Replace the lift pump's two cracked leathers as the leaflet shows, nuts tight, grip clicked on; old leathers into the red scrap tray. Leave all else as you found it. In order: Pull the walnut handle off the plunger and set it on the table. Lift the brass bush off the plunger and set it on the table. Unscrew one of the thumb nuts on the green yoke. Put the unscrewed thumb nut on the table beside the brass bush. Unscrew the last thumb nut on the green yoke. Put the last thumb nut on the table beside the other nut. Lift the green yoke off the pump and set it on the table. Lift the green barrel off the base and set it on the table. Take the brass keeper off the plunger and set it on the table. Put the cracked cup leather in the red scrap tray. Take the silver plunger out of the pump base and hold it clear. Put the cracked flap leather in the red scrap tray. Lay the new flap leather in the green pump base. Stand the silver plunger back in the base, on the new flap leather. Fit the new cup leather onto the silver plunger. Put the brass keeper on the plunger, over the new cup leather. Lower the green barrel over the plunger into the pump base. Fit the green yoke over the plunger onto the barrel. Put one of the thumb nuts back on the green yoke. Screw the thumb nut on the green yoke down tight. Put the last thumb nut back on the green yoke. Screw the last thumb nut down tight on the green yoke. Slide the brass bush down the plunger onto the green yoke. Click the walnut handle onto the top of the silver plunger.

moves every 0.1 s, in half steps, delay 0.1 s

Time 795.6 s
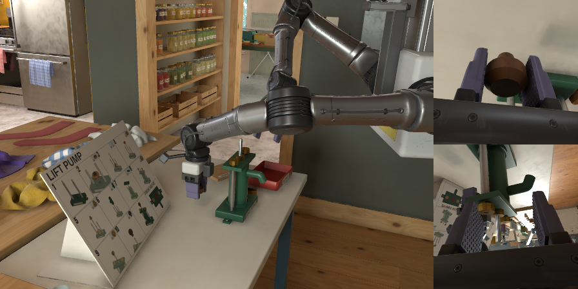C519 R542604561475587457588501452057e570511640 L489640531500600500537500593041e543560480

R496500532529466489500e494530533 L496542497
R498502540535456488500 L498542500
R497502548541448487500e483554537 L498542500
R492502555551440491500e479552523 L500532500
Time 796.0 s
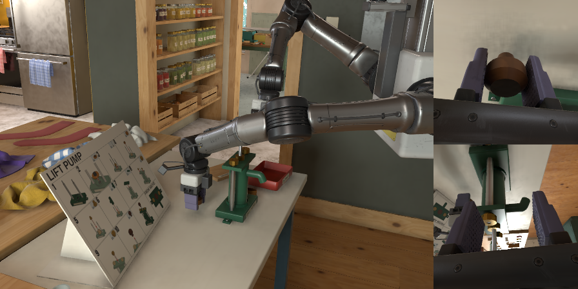C519 R541604568492596472597501476057e570513643 L488649531500600500537500593041e543566482

R486500564557434499500e482530497 L498520498
R481500570560430505500e487506481 L500510500
R479498569561428514500e492494476
R477498569559428521500e494502489
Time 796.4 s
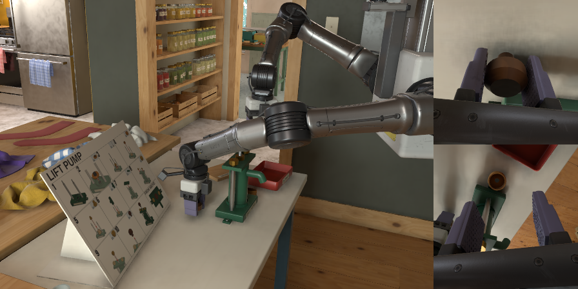C519 R538604582497599510597501524057e567519644 L488653531500600500537500593041e544570484

R475496568558428529500e498502500
R471494566552428536500e503510519
R470494561547428543500e507530548
R473494558538430546500e514562578
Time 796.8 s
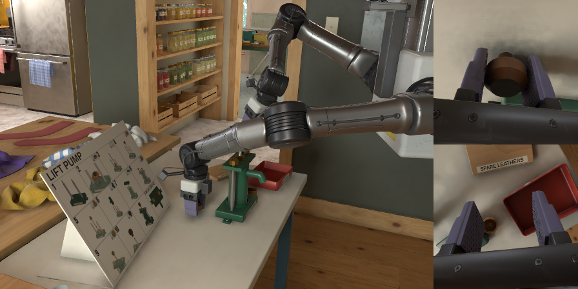C519 R532603596463585537572500570057e567520644 L488653531500600500537500593041e544570484

R476494552530438544500e523578594
R480494549520454534500e533570592
R486496542510472522500e537550574
R493498525e523526541
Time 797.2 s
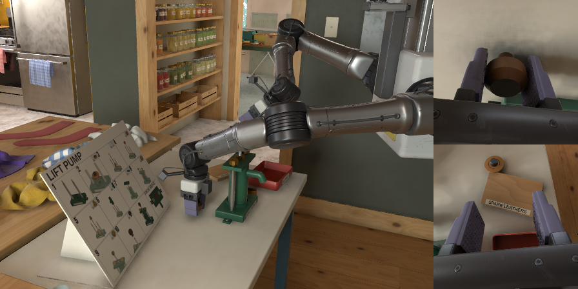C519 R528602607430564531540499592057e571533662 L488653531500600500537500593041e544570484

R499500508501496504500
hold
R500500500
L500502500500500500517
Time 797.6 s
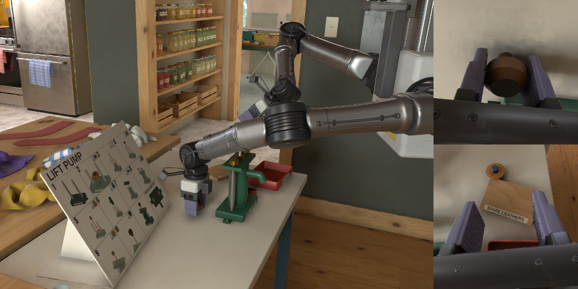C519 R527602609427562529537500593057e574536667 L488653531500600500537500593041e544570484

hold
hold
hold
hold
hold
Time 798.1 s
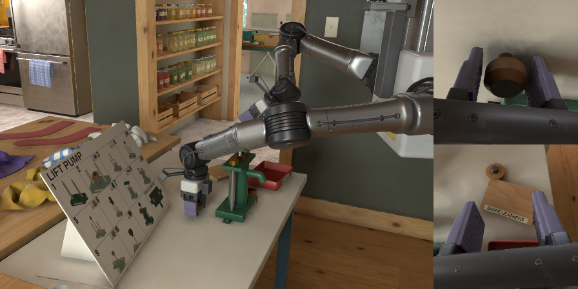C519 R527602609427562529537500593057e574536667 L488653531500600500537500593054e544570484

L498498500
hold
hold
L500496500
L500482500
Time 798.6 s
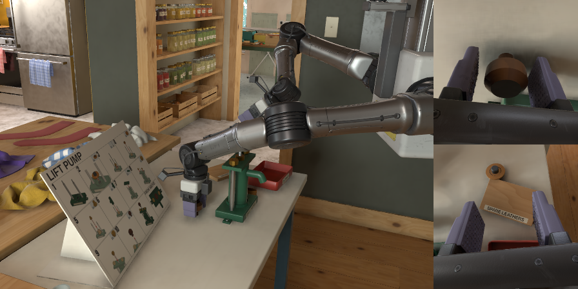C519 R527602609427562529537500593057e574536667 L488653531500600500537500593058e544570484

L500464498
L500448498e498460487
L500438500500500500483e498456487
L502430513e501452494
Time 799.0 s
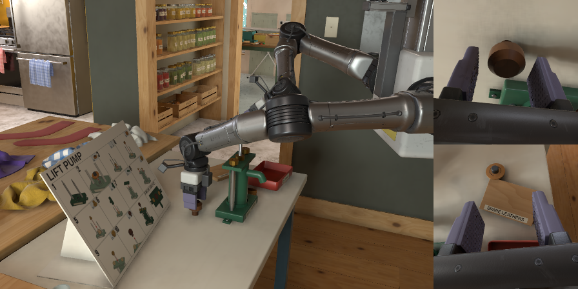C519 R527602609427562529537500593057e574536667 L488644531500600500537500593058e543565482

L508422524e500450500
L516412536e501444504
L525410541e503440507
L539412542e506438501
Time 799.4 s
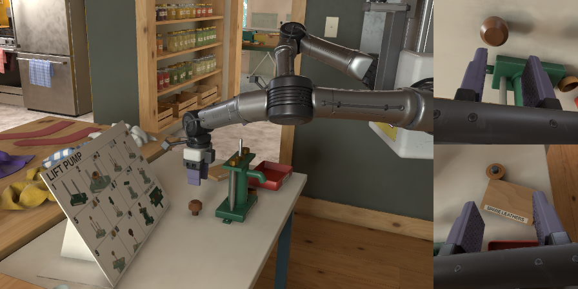C519 R527602609427562529537500593057e574536667 L490628536499600500537500593041e544554481

L552416538e509436496
L566424527e514436482
L578434517e517438473
L587452500e520446461
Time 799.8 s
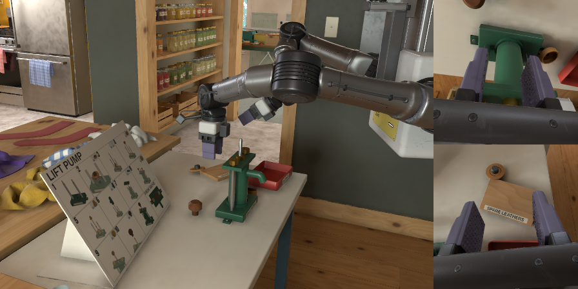C519 R527602609427562529537500593057e574536667 L502611543499600500537500593041e546541480

L590472489e520456457
L572494483e515474462
L550512485e509492473
L526524491e500508488
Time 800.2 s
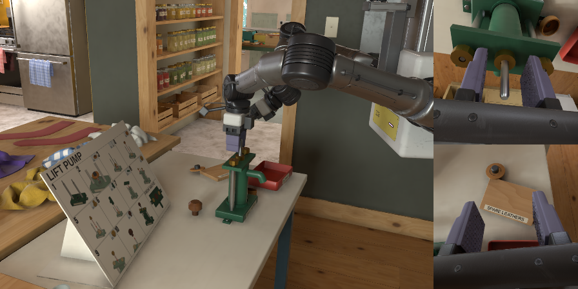C519 R527602609427562529537500593057e574536667 L518606541499600500537501593041e549531472

L509530496e496514497
L500528500e495512503
L500524500
L500512500
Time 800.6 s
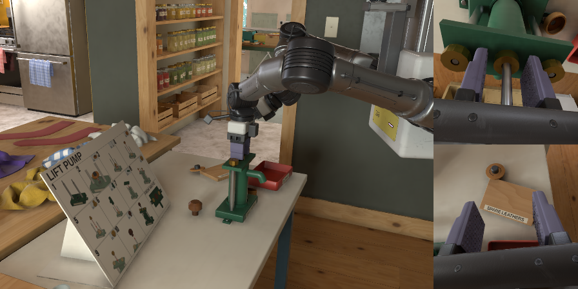C519 R527602609427562529537500593057e574536667 L520611540500600500537500593041e549533471

hold
hold
L498500500500500500460
hold
L500500502
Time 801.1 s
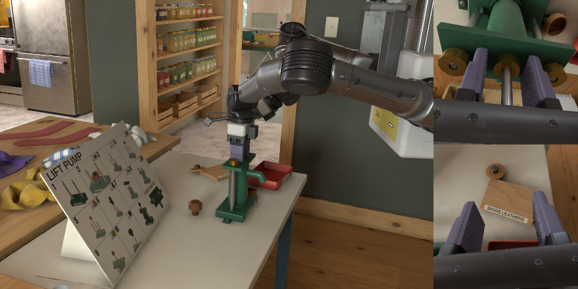C519 R527602609427562529537500593057e574536667 L520613540500600500537500593041e549534471

hold
hold
hold
hold
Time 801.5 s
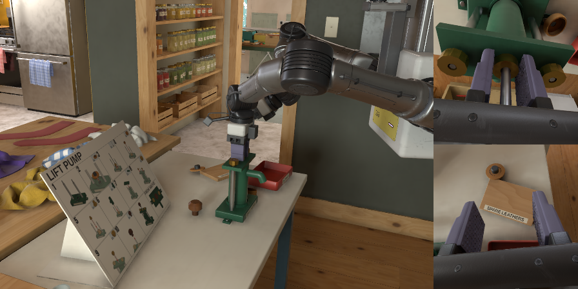C519 R527602609427562529537500593057e574536667 L520613541500600500537500593027e549534471

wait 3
L500484500
L500464500
L500436500
L500420500e516460493
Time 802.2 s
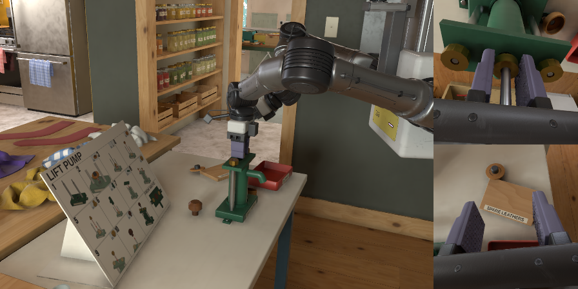C519 R527602609427562529537500593057e574536667 L520609541500600500537500593027e549532470

L498416500e520454494
L498426498e518462493
L499452484e514478482
L498480467e512492470
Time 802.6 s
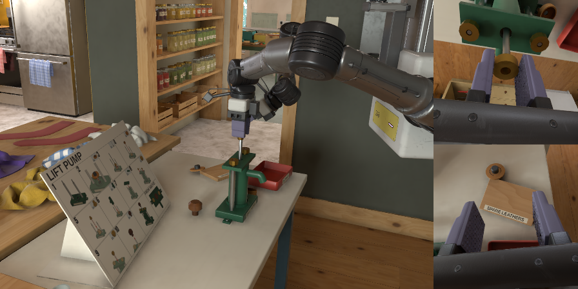C519 R527602609427562529537500593057e574536667 L520593540500600500537500593027e553524469

L497512438e514506450
L498536416e517518432
L498552404e519528422
L496560402e520534424
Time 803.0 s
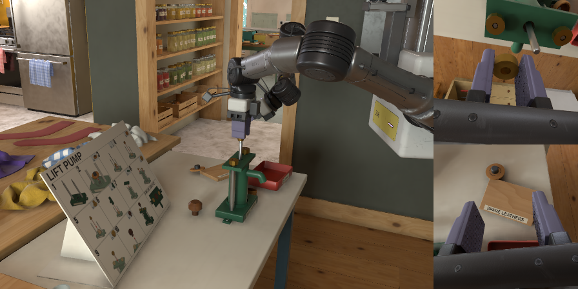C519 R527602609427562529537500593057e574536667 L520594529500600500537500593027e556525459

L496564402e524536427
L498566404e525538432
L499568406
L501572409e527560432
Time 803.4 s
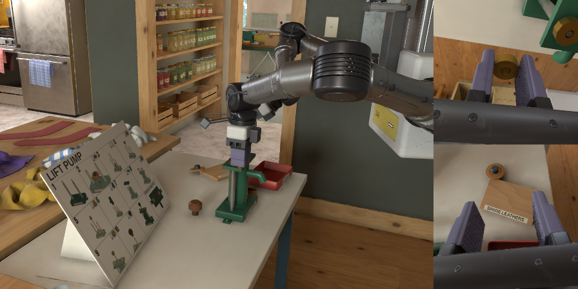C519 R527602609427562529537500593057e574536667 L519607508500600500537500593027e560532444

L501574411
L501576411
L500580416e532564447
L501584421
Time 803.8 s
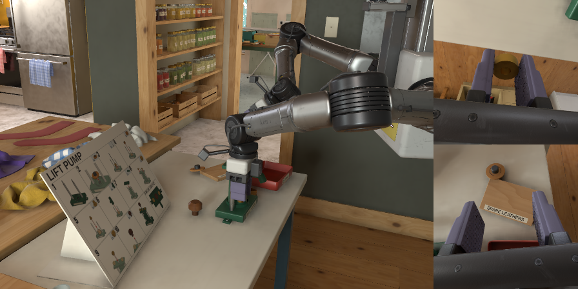C519 R527602609427562529537500593057e574536667 L519622489500600500537500593027e566544431

L505592432
L505594444
L502586466
L499568485
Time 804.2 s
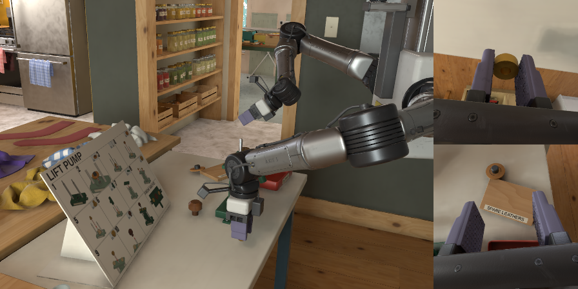C519 R527602609427562529537500593057e574536667 L519641475500600500537500593027e571557424

L498544498
L500524500
L500510500
Le498494502
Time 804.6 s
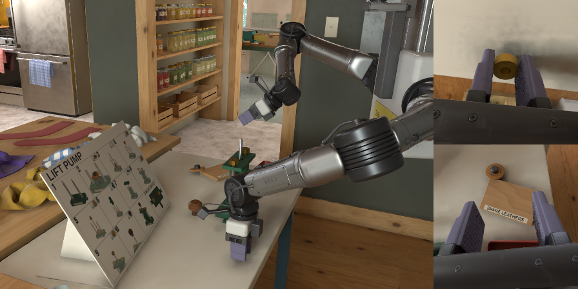C519 R527602609427562529537500593057e574536667 L519652473500600500537500593027e570562425

hold
hold
L500500500500500500514
hold
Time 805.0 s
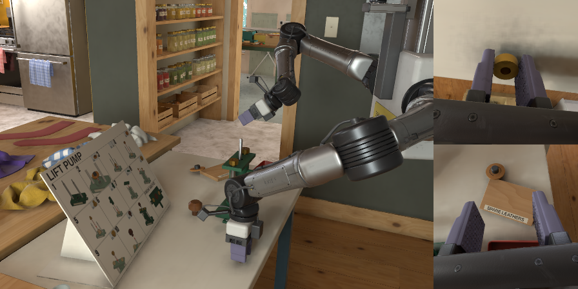C519 R527602609427562529537500593057e574537667 L519652473500600500537500593027e569562425

hold
hold
hold
hold
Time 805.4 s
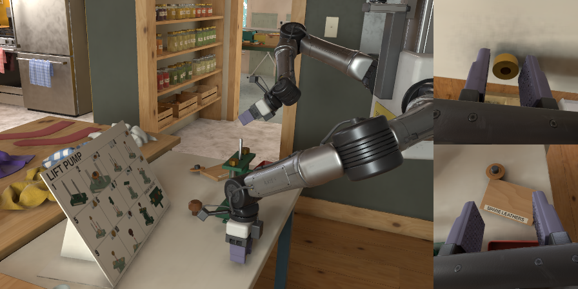C519 R527602609427562529537500593057e574537667 L519652473500600500537500593040e569562425

hold
hold
L500476500
L500450502
L499424514500504500500
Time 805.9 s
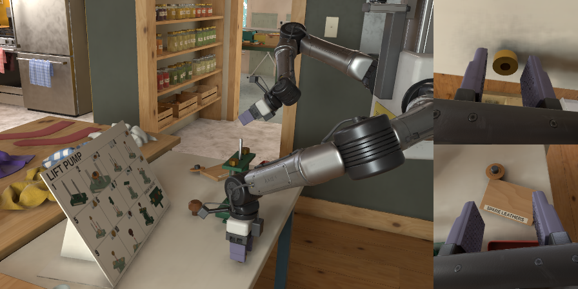C519 R527602609427562529537500593057e574537667 L519649473500600500537500593041e570561425

L503410529500508500500
L503404549500512500500e494454509
L502408565500516500500e484452521
L500416577500518498500e473454536
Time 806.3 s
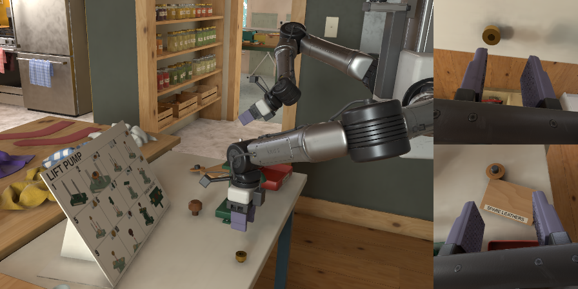C519 R527602609427562529537500593057e574536667 L520631480499600500543500590041e571553424

L496424583500518498500e470460541
L495430589500516500500e464460552
L492436594500516500500
L490442598500518500500
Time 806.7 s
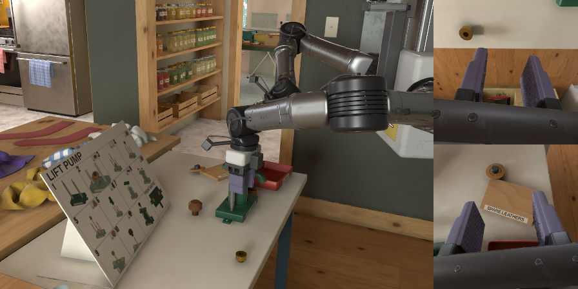C519 R527602609427562529537500593057e574536667 L519615498500600500554500584041e565544432

L489450600500518500500
L487460601500516500500e458478580
L485472599500514500500e462482580
L487492579500510500500e469498565
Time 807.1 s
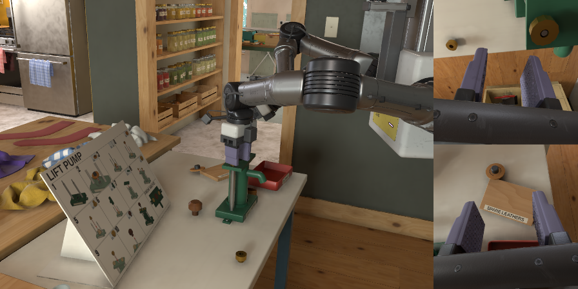C519 R527602609427562529537500593057e574536667 L517605519500600500564500577041e556539447

L492512551e479506545
L498528522
L499536506502500500500
L500534500
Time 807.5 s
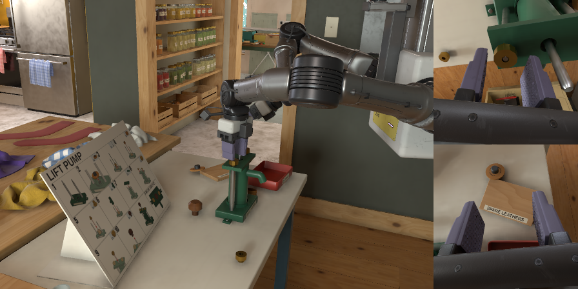C519 R527602609427562529537500593057e574536667 L516608528500600499567500575041e551539458

L500524500
L500514500
hold
hold
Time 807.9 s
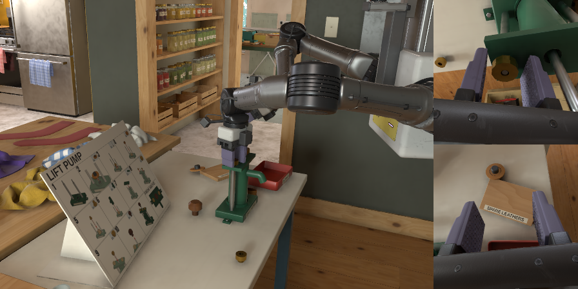C519 R527602609427562529537500593057e574536667 L516612528500600500567500575041e551542458

hold
L500498500500500500460
hold
L498500500
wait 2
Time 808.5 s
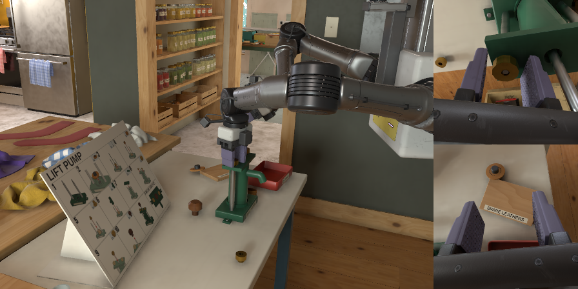C519 R527602609427562529537500593057e574536667 L515612528500600500567500575041e551542458

hold
hold
hold
hold
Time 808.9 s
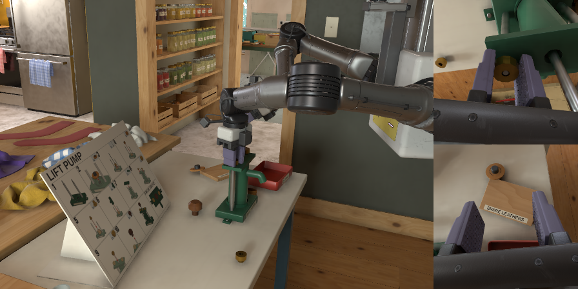C519 R527602609427562529537500593057e574536667 L515612528500600500567500574025e550542458

hold
L500500500500450500500e502488502
L500500500500400500500
L500500500500378500500e501486506
L500500500500378500500e500486508
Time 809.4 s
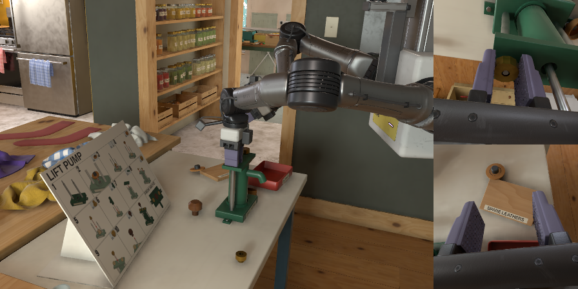C519 R527602609427562529537500593057e574536667 L515612528500600500527500596025e551541459

L500500500500376500500e502480509
L500500500500376500500
L500500500500376500500e502480509
L500500500502376500500
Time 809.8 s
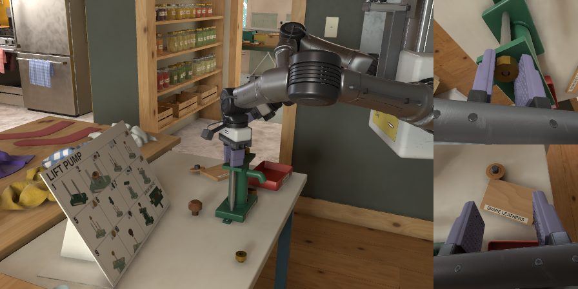C519 R527602609427562529537500593057e574536667 L515612528500600500442500582025e551538460

L500500500502376500500e502478511
L500500500500376500500
L500500500500376500500e504476513
L500500500500376500500
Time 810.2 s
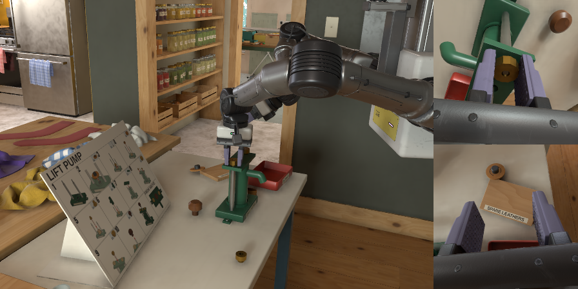C519 R527602609427562529537500593057e574536667 L515612528500600500400500506025e551533463

L500500500500376500500e505472515
L500500500500376500500
L500500500500376500500e505472519
L500500500500376500500
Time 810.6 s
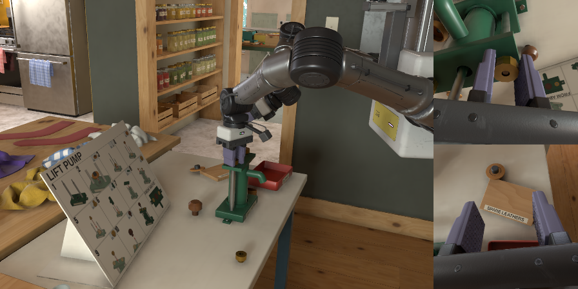C519 R527602609427562529537500593057e574536667 L515612528500600500433500425025e552528466

L500500500500376500500e506470523
L500500500500376500500
L500500500500376500500e509468530
L500500500500376500500
